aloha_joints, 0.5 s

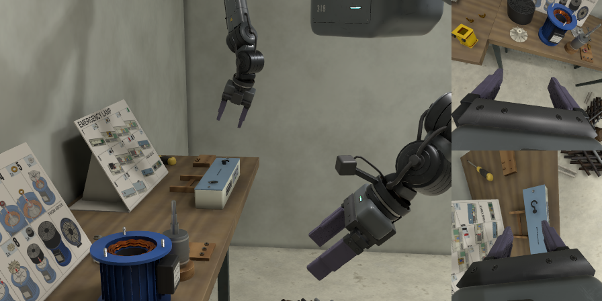R joints -23 111 -56 139 -8 -53 50, 134 -501 1039, 14 -40 -91, -80 50 -34, 60. L joints -8 65 -9 85 -41 14 -135, 466 464 1012, 54 -48 -69, -58 -81 11, 94. Torso joints 629. Base. Camera 974 1170 1383, -43 -87 -23, -90 44 -2
[-0.148, 1.138, -0.156, 1.484, -0.723, 0.250, -2.348, 1.00, -0.395, 1.943, -0.983, 2.422, -0.139, -0.931, 0.873, 0.64, 0.629, 0.000, 0.000, 0.000]

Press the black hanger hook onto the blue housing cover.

done
